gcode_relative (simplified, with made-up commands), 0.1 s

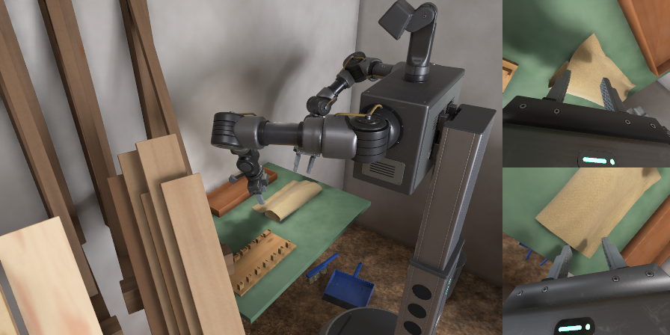R 499 -143 85, 3 38 -93, 59 74 32, 54. L 522 116 85, -3 -34 -94, 46 -84 29, 53. Base. Camera -264 1115 963, 55 -66 -51, -78 -62 -5

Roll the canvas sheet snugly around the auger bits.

T1 G91 G1 X-6.1 Y-4.9 Z-5.7 A2.3 B-3.7 C6.5 S59.8
T2 G91 G1 X-5.4 Y5.5 Z-6.6 A-2.4 B-3.0 C-6.8 S60.4
